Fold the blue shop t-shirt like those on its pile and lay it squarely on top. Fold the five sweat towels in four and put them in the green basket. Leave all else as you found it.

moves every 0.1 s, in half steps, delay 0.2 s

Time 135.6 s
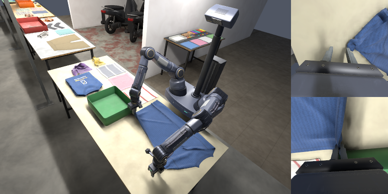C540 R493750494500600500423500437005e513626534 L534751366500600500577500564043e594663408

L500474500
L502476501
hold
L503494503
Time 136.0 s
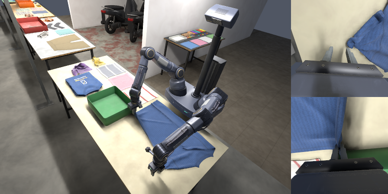C540 R493750494500600500423500437005e513626534 L533747366500600500577500564043e594661408

hold
L502498501
L502498501500498500500
L502500504500486500500
L505500507500472500503
L505500507500466500500
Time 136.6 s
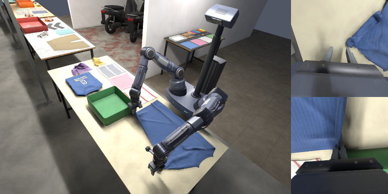C540 R493750494500600500423500437005e513626534 L533745366500600500577500564043e594659408

L505500507499464502500
L505502507499464502500
L505502507500464500500
L505502507500466500500
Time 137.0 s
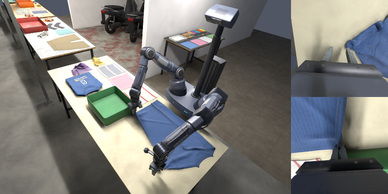C540 R493750494500600500423500437005e513626534 L534745367500600500560500580046e595658408

L505502507500466500500
L505500507500466500500
L505500507500464500500
L505500507500464500500
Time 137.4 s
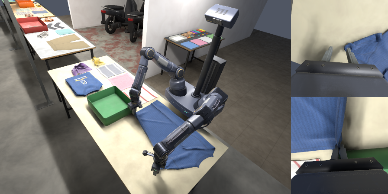C540 R493750494500600500423500437005e513626534 L534746368500600500537500593046e594656409

L505500507500466500500
L505502507500466500500
L504502508500466500500
L504502508500464500500
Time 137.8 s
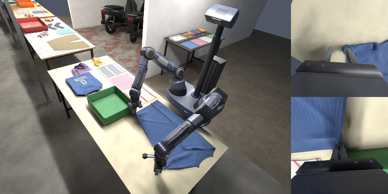C540 R493750494500600500423500437005e513626534 L535747369500600500512500599046e594655409

L505500507500464500500
L506502505500466500500
L505502507499466502500
L505500507499464502500
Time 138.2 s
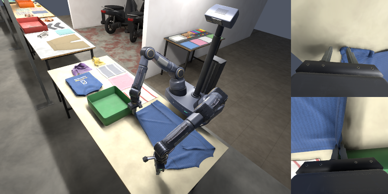C540 R493750494500600500423500437005e513626534 L536747370500600500485500599046e594653410

L505500507500466500500
L505502507500466500500
L505502507500464500503
L505500507502464501500
